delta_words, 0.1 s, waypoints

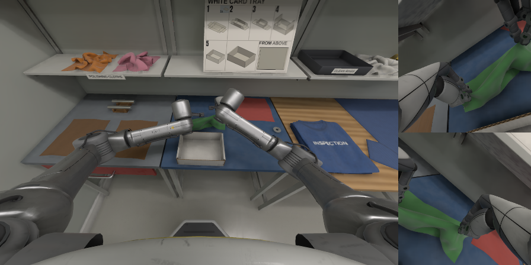R 107 526 583, -1 99 12, -11 -12 99, 0, tips 17 42 135, 18 56 136, 7 48 68, -11 47 60. L -69 560 547, -1 100 7, 10 7 -99, 0, tips 17 -41 135, 26 -53 135, 3 -51 136, -12 -51 131. Base. Head 0 50. Camera 630, 0 77 64, 100 0 0

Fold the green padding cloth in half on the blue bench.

R left 1 down 11 away 36 tipaway 8 ccw 1 tipleft 1t505536482i506466481m500499500r500499500 L down 5 away 26 tipaway 2 ccw 1t504465483i493520491m503509494r500499500 B500500500 E505499
